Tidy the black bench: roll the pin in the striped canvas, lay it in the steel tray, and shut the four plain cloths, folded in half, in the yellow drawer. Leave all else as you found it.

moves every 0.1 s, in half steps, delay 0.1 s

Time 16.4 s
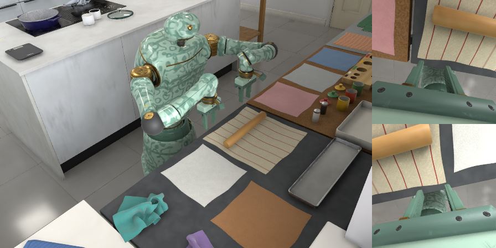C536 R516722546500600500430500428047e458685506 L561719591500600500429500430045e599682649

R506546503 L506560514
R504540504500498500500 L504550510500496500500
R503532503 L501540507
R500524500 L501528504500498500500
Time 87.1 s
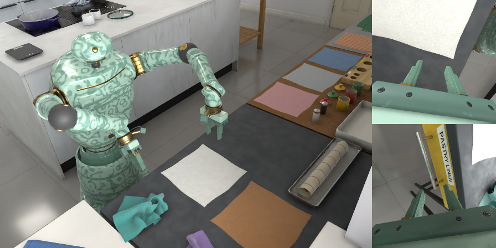C536 R441744503539583461557444439042e389652477 L518717521500600500428500569049e495651589

R520524514482494484500e563504556
R514514509483494486500e570470591
R507504501489496491500e547466574
R501500499497500497497
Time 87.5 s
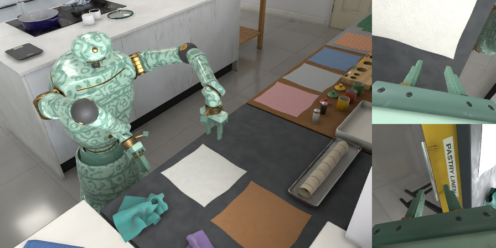C536 R446751507550572452552431450042e404653491 L518717521500600500428500569049e495651589

R497498497500502500497
hold
R499498501500500500500
hold
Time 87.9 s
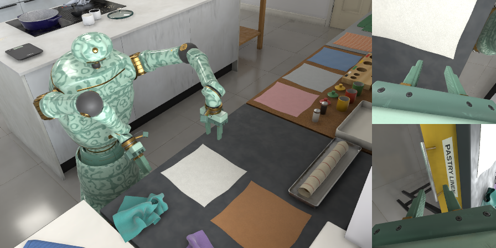C536 R446751506551571451551429451039e406651494 L518717521500600500428500569049e496652589

hold
hold
hold
R501502501500500500497
R506506500500500500493e507504510
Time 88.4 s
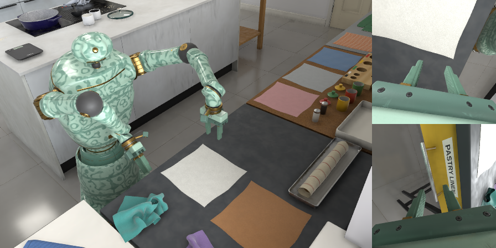C536 R446751506551571451551429451039e406651494 L518717521500600500428500569049e496652589

R509512497e508508509
R511518494500500500496e510512507
R513520493e510510507
R514520492e511510511
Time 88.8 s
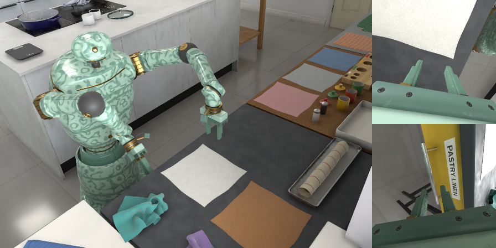C536 R448754506551571451551429451028e408653495 L518717521500600500428500569049e495652589

R514522489e510514507
R514524486e510516507
R514520486e506516500
R511514489e500518492
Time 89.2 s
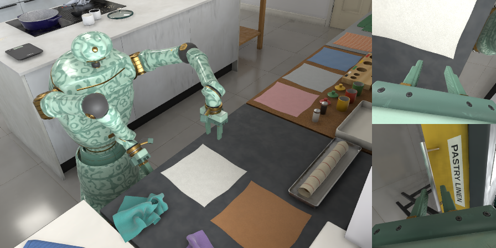C536 R451759503551571451551429451028e410656497 L518717521500600500428500569049e495651589

R506508494e499508493
Re500502500
hold
hold
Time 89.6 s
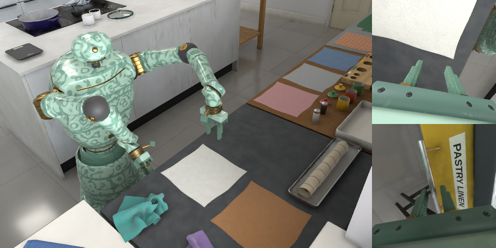C536 R453761501551571451551429451028e410658496 L518717521500600500428500569049e495651589

R500500500500500500472
hold
hold
hold
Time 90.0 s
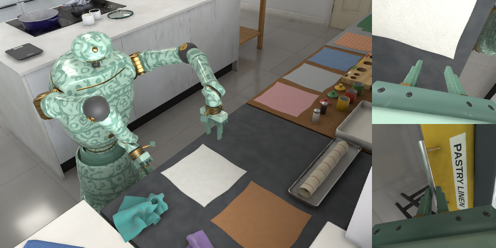C536 R453761501551571451551429451012e410658496 L518717521500600500428500569049e495651589

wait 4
R500498500
hold
hold
R499498501
R496498504
R491498508
R487498513
R483498520
R477498522500500503500
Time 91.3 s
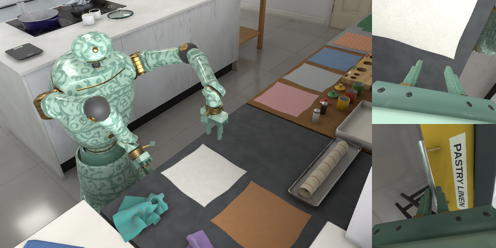C536 R452761502551570451551429451012e410658497 L518717520500600500428500569049e495651589

R471498528503500506500
R466500531507498507500
R464500532510498510500e499490504
R463500534510500510500e499490501
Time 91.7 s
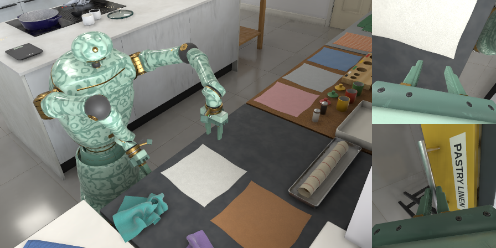C536 R448761506550573453552431450012e411658498 L518717521500600500428500569049e495651589

R463500534508500511500e499494501
R461500535508500511500
R461500535513498513500
R460502536514498514500
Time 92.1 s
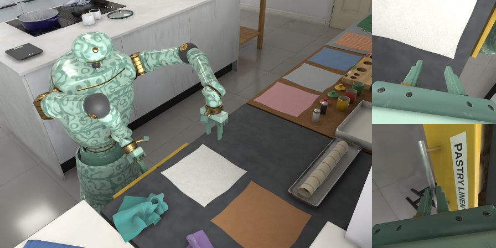C536 R442761512545578457556437446012e411656498 L518717521500600500428500569049e495651589

R461502535513500516500
R460502536514500517500
R460502536514498517500
R460504536515498516500
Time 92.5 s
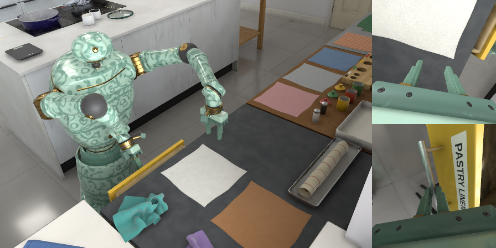C536 R435761518537586464562448441012e409655496 L518717521500600500428500569049e495652589

R460504536515498516500
R460504536514498517500
R461504535515498519500e493502493
R461504535515498519500e493498490
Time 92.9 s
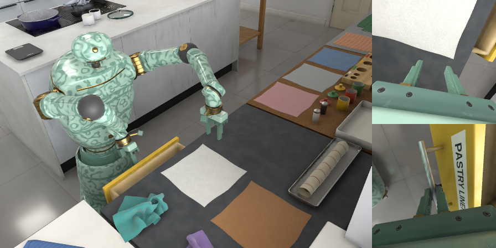C536 R429761524529591472566459437012e407655493 L518717521500600500428500569049e495652589

R461506535515498516500
R463506534515498516500
R466506531511500514500
R466506531507500510500
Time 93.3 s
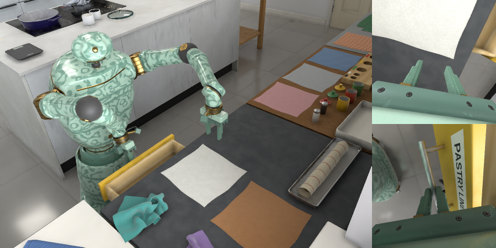C536 R422761530520596481569473433012e405655491 L518717521500600500428500569049e495652589

R467506529507498507500
R466506528507498507500
R473506524507498507500
R479506518
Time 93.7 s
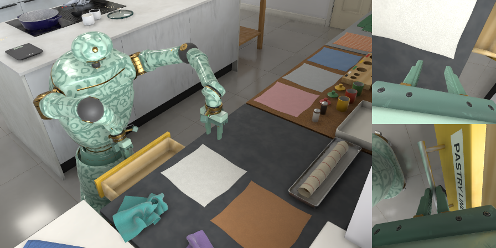C536 R418761535518597484570476433012e406656492 L518717521500600500428500569049e495652589

R484506513
R489506508503498506500
hold
hold
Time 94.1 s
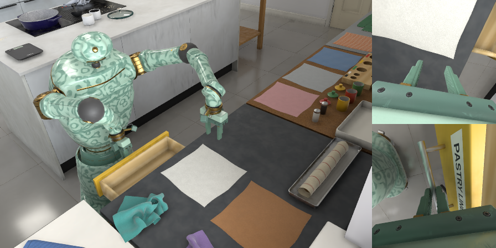C536 R417761536517597484570477433012e407657492 L518717521500600500428500569049e495652589

Re504496504
Re514472531
Re521452555
Re525444577
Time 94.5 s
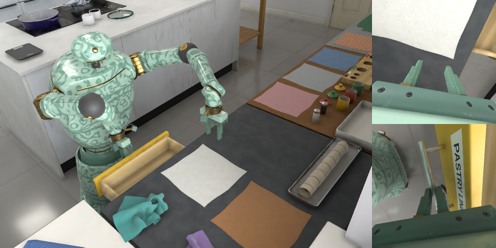C536 R417761536516597485570478433012e408654495 L518717521500600500428500569049e496652589

Re523446589
R491504506e519454591
R489504508503498506500e509474552
R484504513506498509500
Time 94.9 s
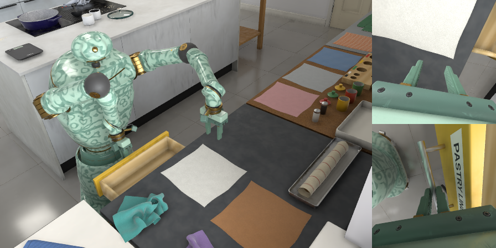C536 R417761536516598485570478432012e411643511 L518717521500600500428500569049e495652589

R479504518508498511500
R476504521508498511500
R470504524511498511500
R467504527511498511500
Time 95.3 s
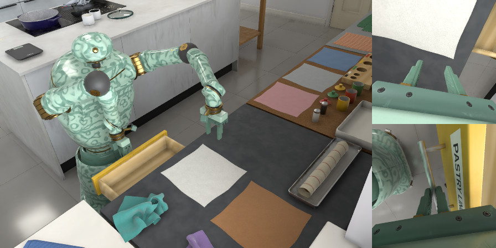C536 R414761538511599489571484432012e411641513 L518717521500600500428500569049e496652589

R467504527510500513500e504506504
R469504525508500511500e506504509
R474504522510498510500
R479504518510498510500
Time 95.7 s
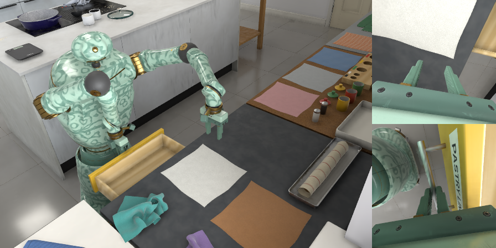C536 R410761543506600495572492431012e411641513 L518717521500600500428500569049e495651589

R486504511508498509500e499510487
hold
hold
R494502503
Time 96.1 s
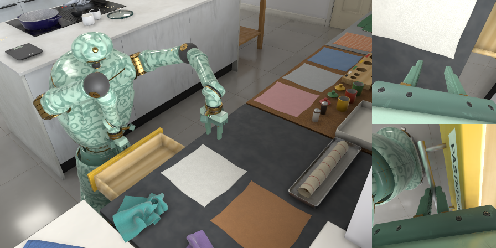C536 R409761544503600498572497431012e411642511 L518717521500600500428500569049e496652589

R497502500501500504516e499506487
hold
R497500500
hold
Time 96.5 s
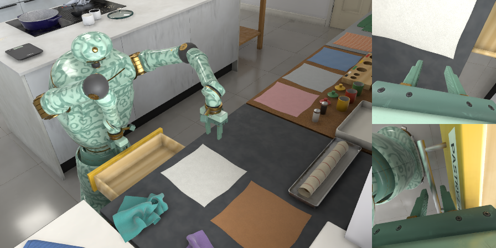C536 R409762543501600499572498431028e411643509 L518717521500600500428500569049e495651589

hold
R497494500504498504500
R497484500508500509500e483486483
R499472501510500510500e473482470
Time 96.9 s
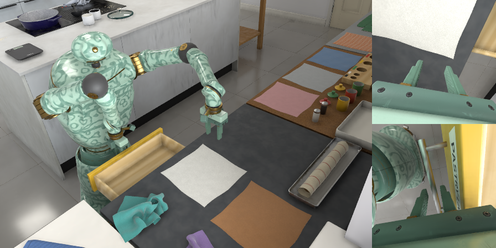C536 R408761543499600501573501431028e410642509 L518717521500600500428500569049e495651589

R499464501510500510500e468482464
R500460500510500510500e462486453
R501458499510500510500e461492452
R507458493507500507500
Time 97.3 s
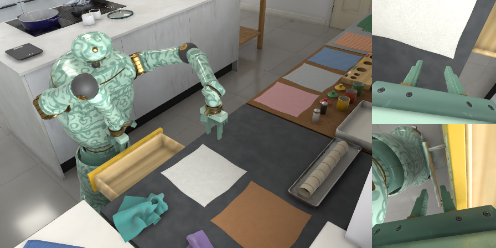C536 R409753543492599508572511431028e403638501 L518717521500600500428500569049e495651589

R514454486504500504503
R523452478
R531452469501500504500
R543454461501498501503
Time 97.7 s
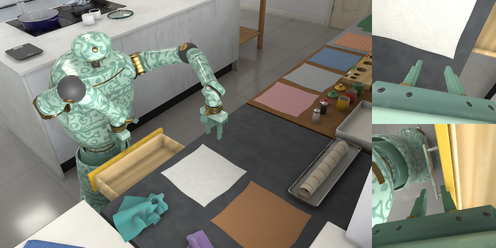C536 R412743540488599511571516432029e394635493 L518717521500600500428500569049e495651589

R543460458501498501500
R543470458499500499500
R548476455496502499500
R556480448494502497500
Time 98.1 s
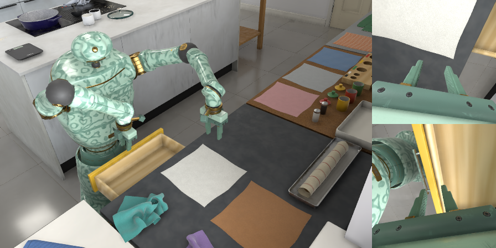C536 R422735531488599512571517432032e387634486 L518717521500600500428500569049e495651589

R563482441496502496500 L497502500500502500500
R566482436496502496503 L496504499
R570482431496502496500 L496506499500502500497
R576482429494500494500 L497508497
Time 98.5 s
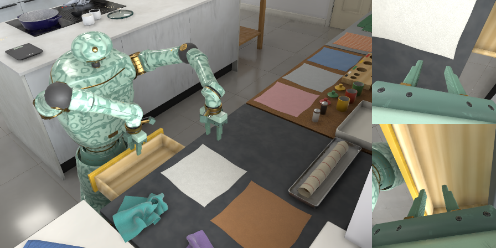C536 R435731517490599509571513431035e386636485 L517718520500600500428500570049e495652589

R576484429494500494500 L494508497
R574486427494502497500e527516510 L493510496500502500500
R574486427494502497500e532524510 L493510496
R574486430494502494503e534536503 L494510497500502500500
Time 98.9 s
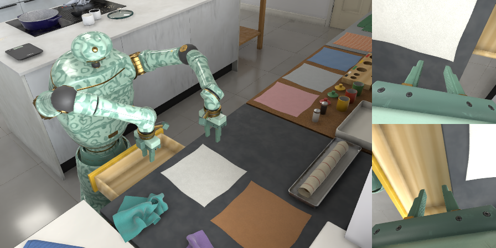C536 R452728502493600506570509430035e390640485 L516720519500600500429500571046e495653588

R570488434e530546499 L493510496500502500496e499504499
R564490440494502494500e531544503 L493510496
R557494447e537538514 L494510497
R550494454494502494500 L497510497500502500500
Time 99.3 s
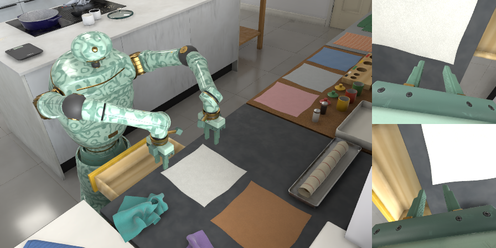C536 R466725488496600504570506428038e397648485 L515722519500600500430500571042e495654587

R541492462494502494500 L496506499
R527494473494502494503 L494502500500502500500
R517498483 L497502500500502500497
R509498492496500499500
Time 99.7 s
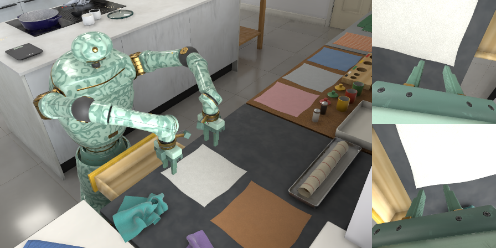C536 R473724481499600501569501427041e403654489 L515724518500600500431500572042e495655587

hold
R500498503499500499500
hold
hold
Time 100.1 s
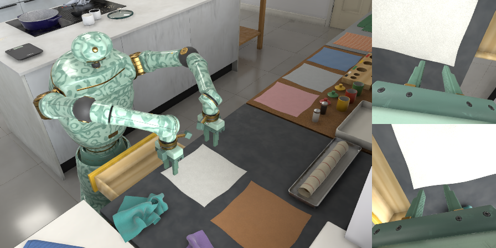C536 R474724480500600500569500428041e404654489 L515724518500600500431500573039e495655587

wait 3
B501500500
B504500500
B507500500
B509500500
B511500500
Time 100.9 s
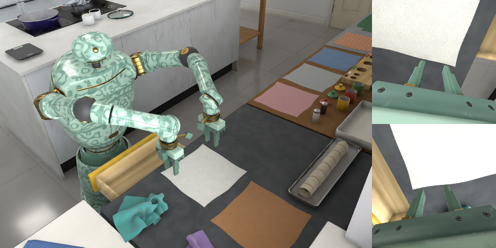C536 R475724479500600500569500428041e405654488 L516724517500600500431500573039e497655586

B513500500
B514501500
B514501500
R500498500 B514500500
